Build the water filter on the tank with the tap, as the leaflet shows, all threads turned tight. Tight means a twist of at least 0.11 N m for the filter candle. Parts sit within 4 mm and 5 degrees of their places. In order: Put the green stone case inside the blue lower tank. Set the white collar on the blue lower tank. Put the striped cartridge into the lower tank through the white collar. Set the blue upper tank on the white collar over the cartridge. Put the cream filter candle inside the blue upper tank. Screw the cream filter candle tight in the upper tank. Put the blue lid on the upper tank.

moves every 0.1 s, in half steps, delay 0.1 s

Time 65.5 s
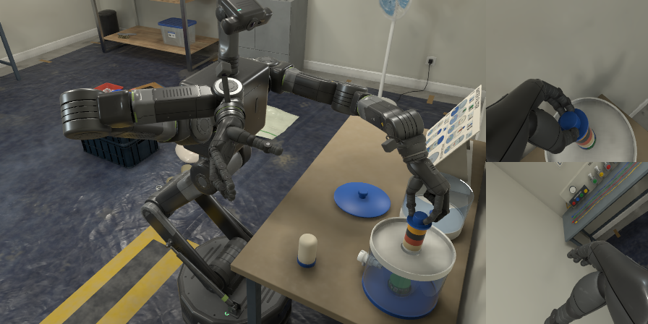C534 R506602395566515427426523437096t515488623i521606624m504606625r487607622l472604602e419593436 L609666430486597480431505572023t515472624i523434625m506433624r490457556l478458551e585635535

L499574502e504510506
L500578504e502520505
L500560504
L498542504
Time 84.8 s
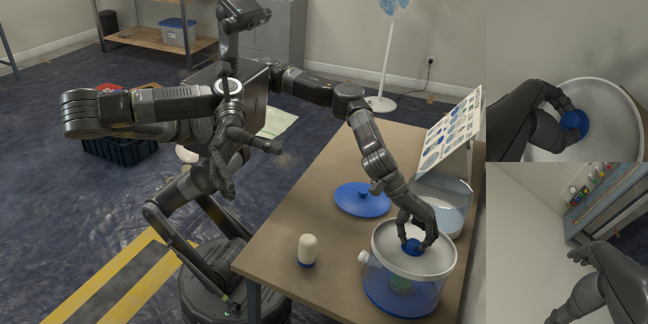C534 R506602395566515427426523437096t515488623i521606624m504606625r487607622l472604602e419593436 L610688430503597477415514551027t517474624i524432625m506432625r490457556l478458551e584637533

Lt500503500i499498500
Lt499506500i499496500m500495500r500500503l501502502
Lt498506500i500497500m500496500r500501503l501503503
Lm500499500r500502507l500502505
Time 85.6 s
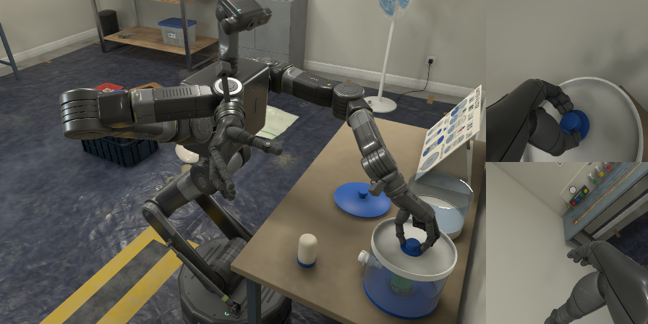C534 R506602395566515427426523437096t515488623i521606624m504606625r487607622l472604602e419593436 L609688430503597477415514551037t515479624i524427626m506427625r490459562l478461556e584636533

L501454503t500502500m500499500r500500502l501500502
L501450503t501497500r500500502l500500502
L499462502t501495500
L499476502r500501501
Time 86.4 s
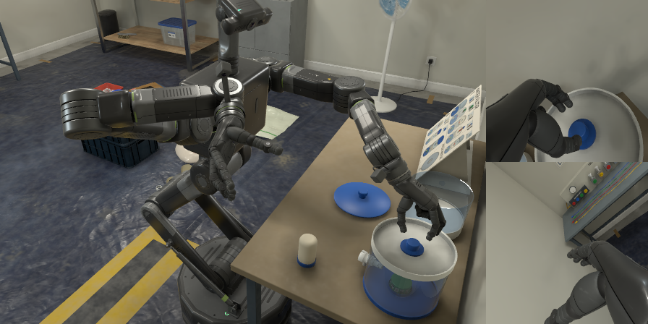C534 R506602395566515427426523437096t515488623i521606624m504606625r487607622l472604602e419593436 L609678430503597477415514551046t515484624i524423626m506423625r490460566l478461559e584631533

Lt500503501i500495501m500498501r500500501
Lt500511501i499486501m499491501r500501514l501501504
Lt500521500i498479500m499481501r498489539l501499526
Lt501523498i497481499m498476500r497460553l497476546
Lt501517497i498488498m498481498r496436538l492441538
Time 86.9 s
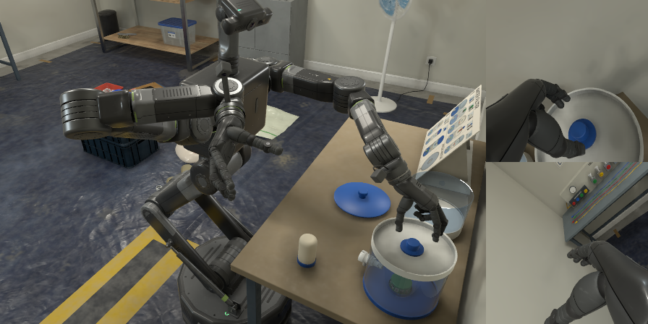C534 R506602395566515427426523437096t515488623i521606624m504606625r487607622l472604602e419593436 L609678430503597477415514551086t515504625i522401626m505404627r488449608l479459589e584631533

Li499493498m499490498r500452515l492439515
Lr501476500l496464497
Lt500501500m500499500r501488498l500488495
Lr500492499l501494497
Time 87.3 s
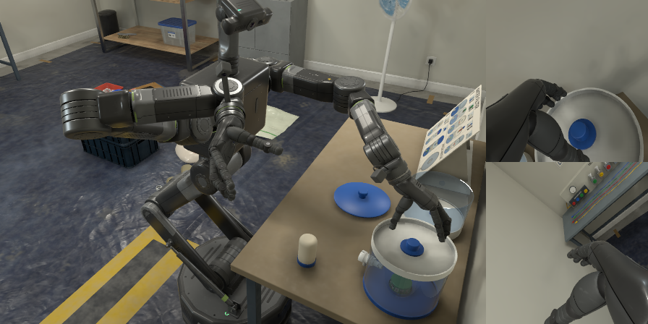C534 R506602395566515427426523437096t515488623i521606624m504606625r487607622l472604602e419593436 L609678430503597477415514551096t515512623i521395624m504394625r488400623l471401605e584631533

Ll501496498
hold
L500498504t500498501i500507501m500503500r500503500l500501501
L503496512500498500500t500492501i500512501m500509500r500508500l500505503
L509492525499494497500t500488501i500514501m500512500r500511500l500508504
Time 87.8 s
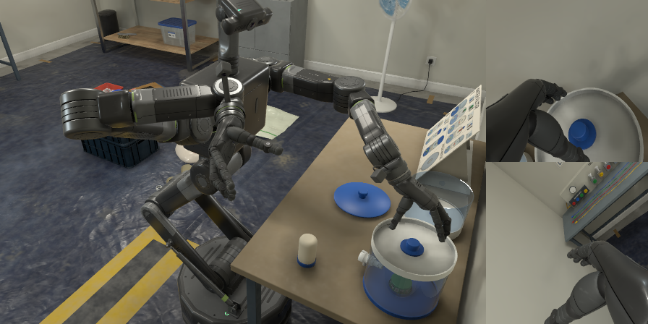C534 R506602395566515427426523437096t515488623i521606624m504606625r487607622l472604602e419593436 L609678430503597477415514551096t515511623i521399625m504396625r488395622l472397603e584631534

L516486548499488493500t500487501i500512500m500512500r500511500l500508504
L525482569499482491500i500512500m500512500r500511500l500508504
L534484589500478489500i500511500m500512500r500511500l500508503e539488560
L537490601498474488500t500497498i500505500m500512500r500511500l500510502
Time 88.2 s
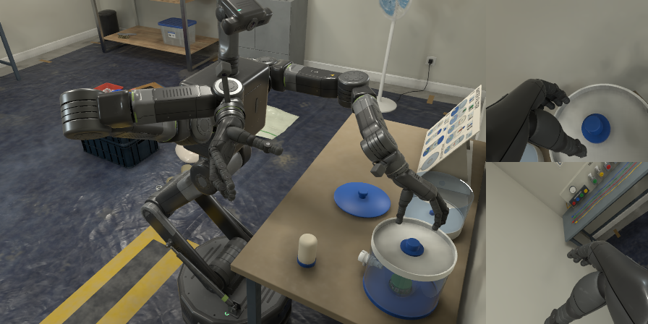C534 R506602395566515427426523437096t515488623i521606624m504606625r487607622l472604602e419593436 L614675441510597477411519542067t515496626i521416625m504412625r488410622l472407608e592628544

L540502604498472490500t500492499i500505500m500505500r500511500l500512501
L541516603499472493500t500490500m500505500r500505500l500504500
L540528600504474495500t500499500i500501500m500501500r500503500l500504499
L539538597508476497500t500490499i500507499m500506499
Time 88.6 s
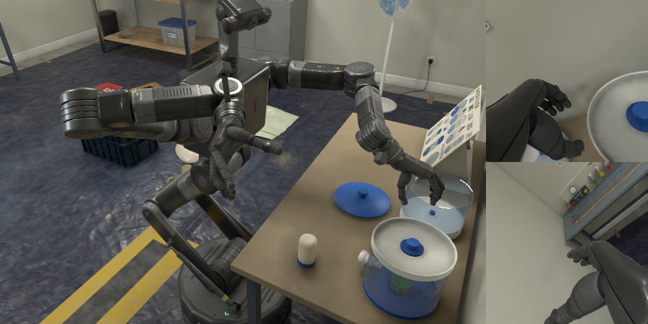C534 R506602395567515427426523437096t515488623i521606624m504606625r487607622l472604602e419593436 L623677462521595479406526524052t515488624i521423626m504421625r488421622l472418610e599628558

L537544596512476497500t500499500i500501500m500502500l500501500
L536544594516476494500t500495500l501500500
L533538584516478494500
L530532572511482494500l500501500
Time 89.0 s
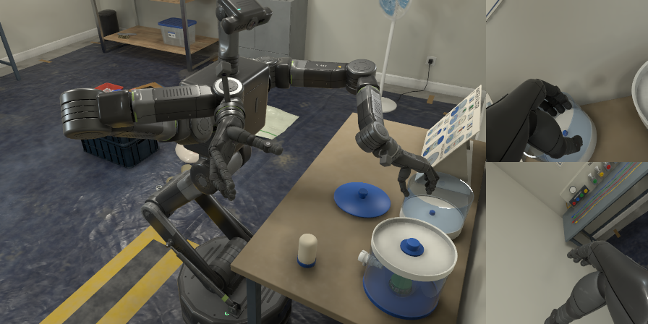C534 R506602395566515427426523437096t515488623i521606624m504606625r487607622l472604602e419593436 L630685479526596489404527511046t515485624i521424625m504424625r488422622l472420609e601630565

L522522551508486497500
L513514532505492498500
L504506515503496499500
hold
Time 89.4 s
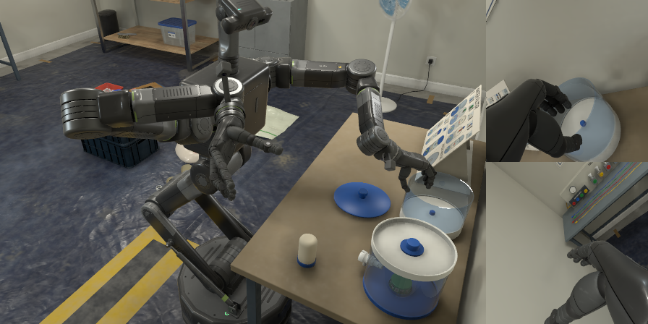C534 R506602395566515427426523437096t515488623i521606624m504606625r487607622l472604602e419593436 L635690490530595498405530503044t515483624i521424625m504424625r488422622l472421609e602632569

hold
hold
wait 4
L500510500
L500524500
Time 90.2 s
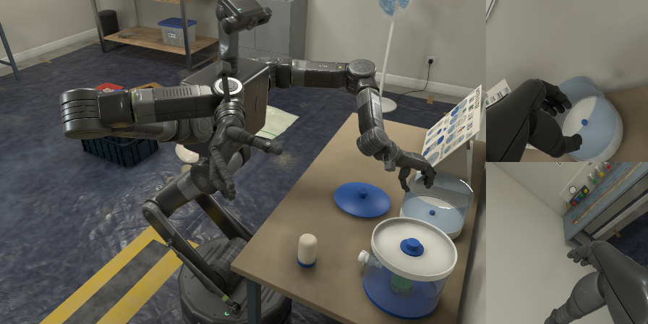C534 R506602395566515427426523437096t515488623i521606624m504606625r487607622l472604602e419593436 L635691491530595499405530503044t515483624i521424625m504424625r488422622l472421609e602632569

L501548503
L501564503501500498500
L499570502
L499562502
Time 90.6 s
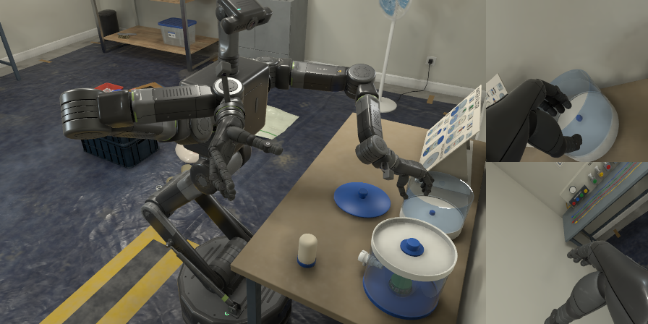C534 R506602395566515427426523437096t515488623i521606624m504606625r487607622l472604602e419593436 L635702491530595499405530503044t515483624i521424625m504424625r488422622l472421609e601639567

L499546502
L499530502
L501512503
hold
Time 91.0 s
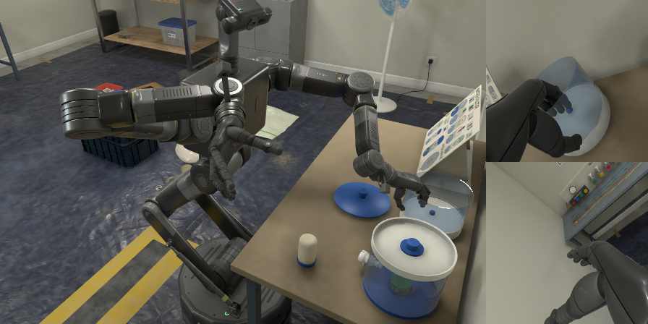C534 R506602395566515427426523437096t515488623i521606624m504606625r487607622l472604602e419593436 L635711491530595499405530503044t515483624i521424625m504424625r488422622l472421609e600643566

hold
Lt500498500i500503500m500503500r500503500l500503500
L499498502t500495500i500505500m500505500r500505500l500505500
Li500505500r500505500l500505500
Lt499496500i500505500m500505500r500506500l500505500
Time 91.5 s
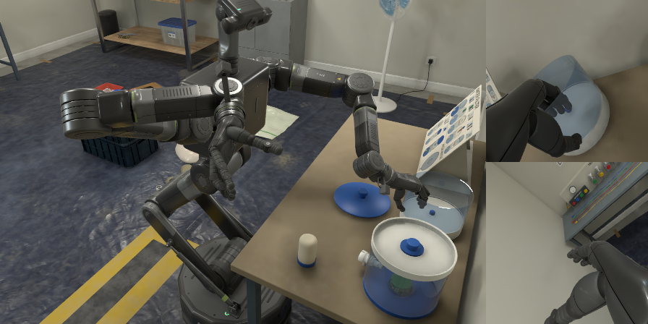C534 R506602395566515427426523437096t515488623i521606624m504606625r487607622l472604602e419593436 L635711491531595499405531503040t516481624i521426626m504426625r488425622l472424609e600643566

Lt499496500i500505500m500505500r500506500l500505500
Lt500496500i500506500m500505500r500506500l500505500
Lt500496500i500506500m500505500r500506500l500505500
Lt500495500i500506500m500505500r500506500l500505500
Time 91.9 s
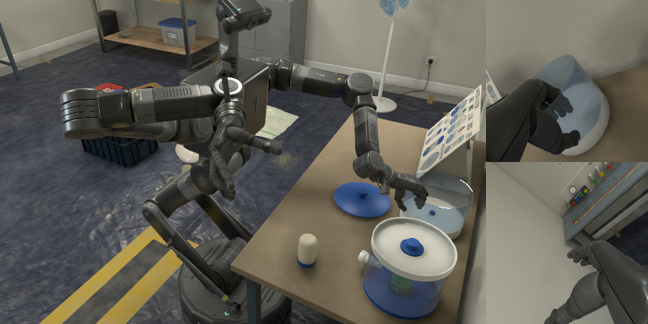C534 R506602395566515427426523437096t515488623i521606624m504606625r487607622l472604602e419593436 L635711491530595499405530503028t515476624i521433626m504432625r488432622l472430609e600643566

Lt500495500i500506500m500505500r500506500l500505500
Lt500495500i500506500m500505500r500506500l501505500
Lt500495500i500506500m500505500r500506500l501505500
Lt500495500i500506500m500505500r500506500l500505500
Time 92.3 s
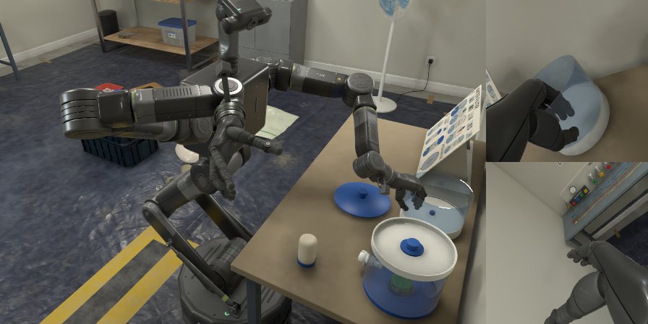C534 R506602395566515427426523437096t515488623i521606624m504606625r487607622l472604602e419593436 L635711491530595499405530503014t515470624i521441626m504439625r488441622l472437609e600643566

Lt500495500i500501500m500505500r500506500l500505500
Lt500495500m500505500r500506499l500505500
Lt500499500m500505500l500505500
Lt500498499i500502499m500500499r500503500l500506500
